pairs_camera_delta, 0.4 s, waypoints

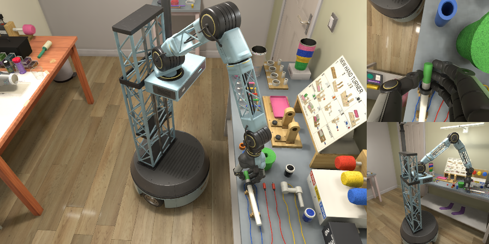R 301 254 1280, 2 71 71, 99 -10 6, 15, tips 0 -21 175, 30 18 179, 0 17 178, -30 18 178. Base. Camera 1132, -3 -71 -70

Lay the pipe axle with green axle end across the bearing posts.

position x=-20 y=-76 z=+2 rotation rx=+0.0 ry=+0.6 rz=+0.5 grip=-15 thumb thumb_x=+0 thumb_y=+28 thumb_z=-13 index index_x=+0 index_y=-16 index_z=-6 middle middle_x=+0 middle_y=-15 middle_z=-6 ring ring_x=+0 ring_y=-15 ring_z=-6 | base forward=+0 left=+0 turn_left=+0.0
